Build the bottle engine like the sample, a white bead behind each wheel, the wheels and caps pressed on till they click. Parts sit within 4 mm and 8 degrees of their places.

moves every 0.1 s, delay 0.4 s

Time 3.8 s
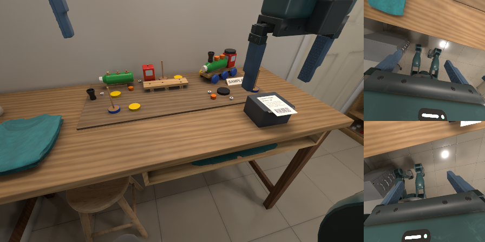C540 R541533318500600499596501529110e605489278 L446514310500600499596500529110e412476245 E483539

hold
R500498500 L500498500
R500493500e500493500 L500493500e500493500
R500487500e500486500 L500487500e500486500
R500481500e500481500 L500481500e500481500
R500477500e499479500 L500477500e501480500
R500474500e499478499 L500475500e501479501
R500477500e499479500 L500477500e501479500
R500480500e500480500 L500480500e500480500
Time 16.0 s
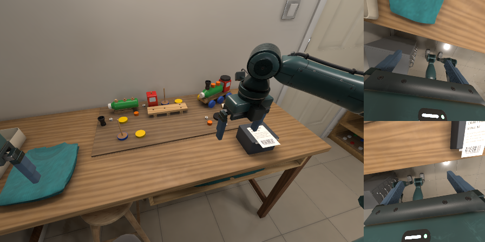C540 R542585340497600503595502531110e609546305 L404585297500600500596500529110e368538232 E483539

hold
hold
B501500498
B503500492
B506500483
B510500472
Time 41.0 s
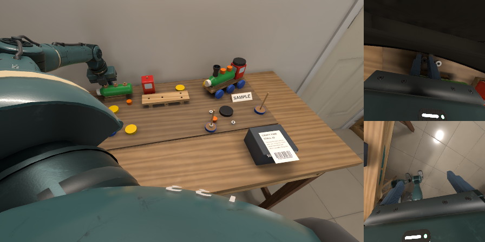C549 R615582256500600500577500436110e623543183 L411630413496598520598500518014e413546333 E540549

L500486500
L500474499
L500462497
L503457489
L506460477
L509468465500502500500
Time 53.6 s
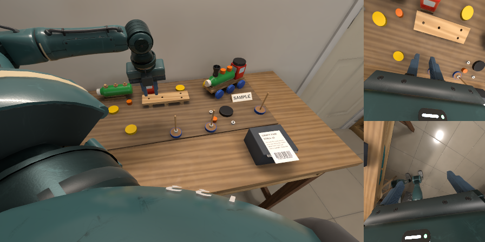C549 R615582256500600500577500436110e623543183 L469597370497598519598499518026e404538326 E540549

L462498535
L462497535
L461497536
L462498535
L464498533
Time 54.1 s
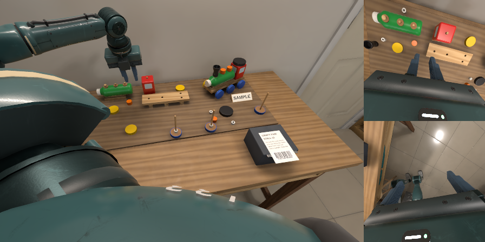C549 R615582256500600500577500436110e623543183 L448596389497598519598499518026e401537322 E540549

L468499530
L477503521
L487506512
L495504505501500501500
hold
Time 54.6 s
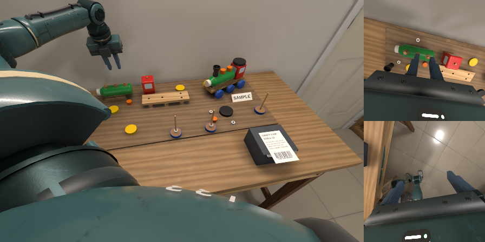C549 R615582256500600500577500436110e623543183 L427595408497598519598499518026e405538327 E540549

hold
hold
hold
L500510501
L500522501
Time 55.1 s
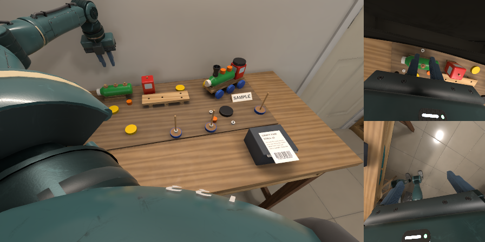C549 R615582256500600500577500436110e623543183 L420596414496598520598500518026e408539330 E540549

L500532500
L500537500
L500539500
L500539500
L501537501
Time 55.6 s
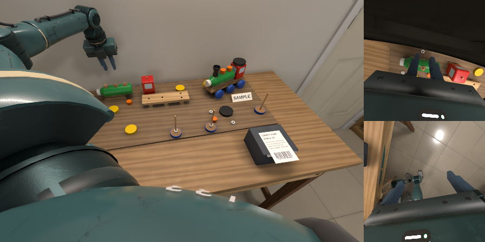C549 R615582256500600500577500436110e623543183 L420602414496598520598500518026e408539330 E540549

L500535500
L500527500
L500518500
L500509500
hold
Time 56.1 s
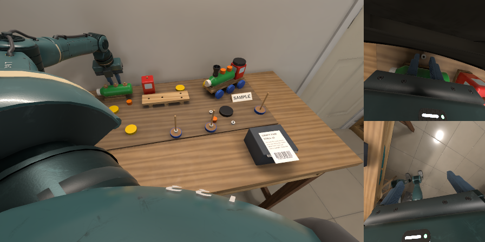C549 R615582256500600500577500436110e623543183 L420623414496598520598500518026e412544333 E540549

hold
hold
L500499500500500500474
hold
hold
hold
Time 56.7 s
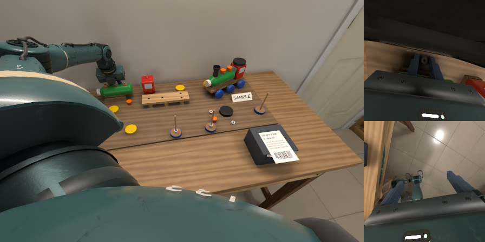C549 R615582256500600500577500436110e623543183 L420630414496598520598500518026e415548334 E540549

hold
hold
L500495500
L500486500
L501473499
L502460498
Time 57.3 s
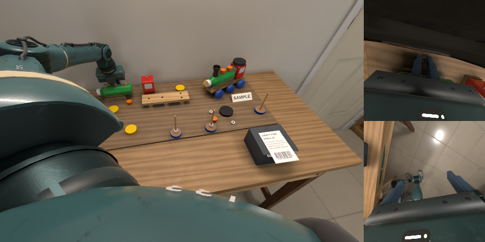C549 R615582256500600500577500436110e623543183 L420630414496598520598500518014e415548334 E540549

L508456493499501500500
L518461486499505500500
L529472478500509500500
L536482472500512500500
L541488469500513500500
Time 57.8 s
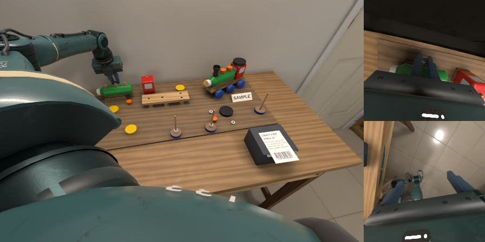C549 R615582256500600500577500436110e623543183 L421616414496598520598500518014e411544332 E540549

L543490468500513500500
L544490467499513500500
L542489467499513500500
L543490467499513499500
L543490467500513499500
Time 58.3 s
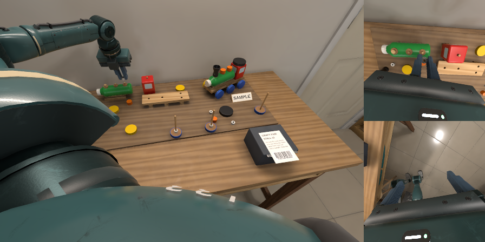C549 R615582256500600500577500436110e623543183 L439604400500598521600501499014e403538325 E540549

L543490468500513500500
L543490467499513500500
L543489467499513500500
L542489468500512500500
Re501500500 L543489467500513500500e517503516
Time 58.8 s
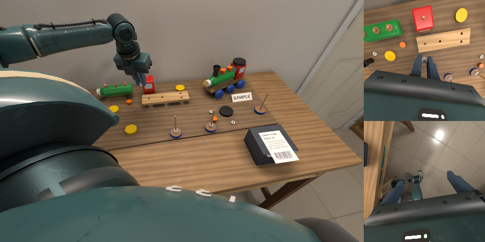C549 R615582256500600500577500436110e623543183 L462598382505598520597500475014e402537324 E540549

L543490467500513500500
L542490468500512500500
L541491468499512500500
L535491473499511500500
L526493479500508500500
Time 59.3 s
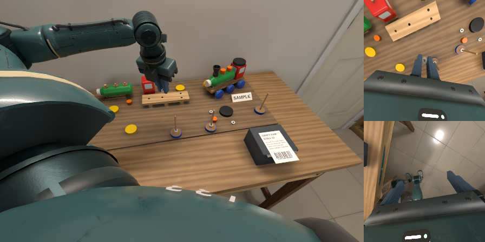C549 R615582256500600500577500436110e623543183 L486592365509598518588501452013e408539330 E540549

L517496487500505499500
L507498495
hold
hold
hold
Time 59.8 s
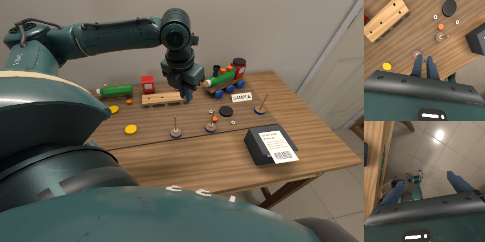C549 R615582256500600500577500436110e623543183 L504588350512598516577501437013e422542340 E540549

B500500502
B501499508
B503497518
B505496528
B506495536
B507495544
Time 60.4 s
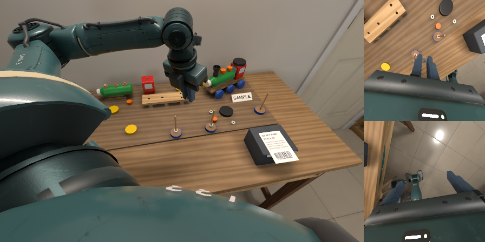C549 R615582256500600500577500436110e623543183 L505587350513598515577500436013e423542340 E540549

B508494552
B509492559
B511491565
B512491571
B512491575
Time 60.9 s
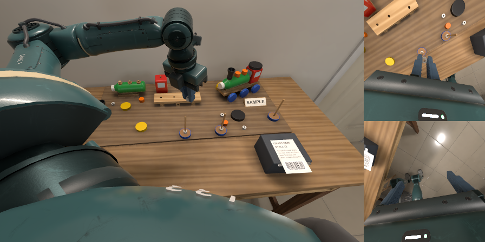C549 R615582256500600500577500436110e623543183 L505587350513598515577500436013e423542340 E540549

B513490579
B513490580
B513490580
B513490580
B513490578
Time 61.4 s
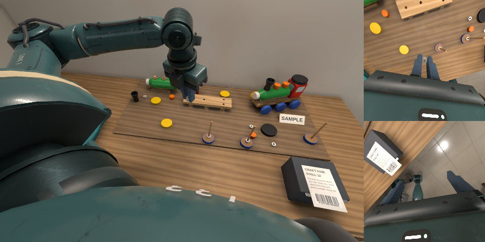C549 R615582256500600500577500436110e623543183 L505587350513598515577500436013e423542340 E540549

B513491576
B512491573
B511492569
B510492563
B509493558
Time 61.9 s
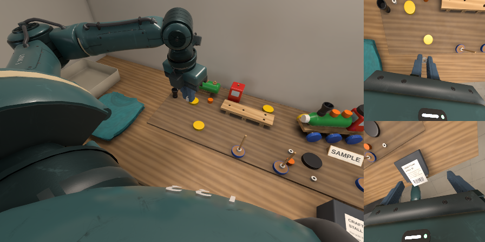C549 R615582256500600500577500436110e623543183 L505587350513598515577500436013e423542340 E540549

B508493551
B507494542
B506496534
B504497524
B502498515
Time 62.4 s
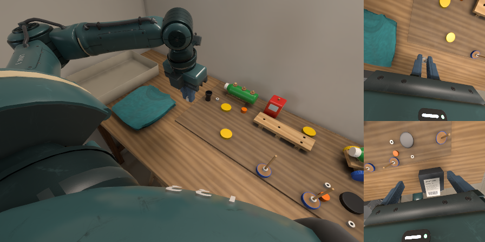C549 R615582256500600500577500436110e623543183 L505587350513598515577500436013e423542340 E540549

hold
hold
hold
hold
E498500
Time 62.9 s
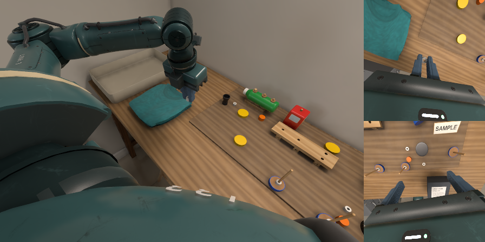C549 R615582256500600500577500436110e623543183 L505587350513598515577500436013e423542340 E540549

E483500
E454500
E420500
E389500
E370500
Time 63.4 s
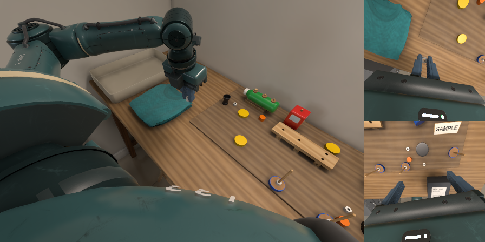C549 R615582256500600500577500436110e624543184 L504587350513598515577500436013e423542340 E540549

E366500
E377500
E401500
E437500
hold
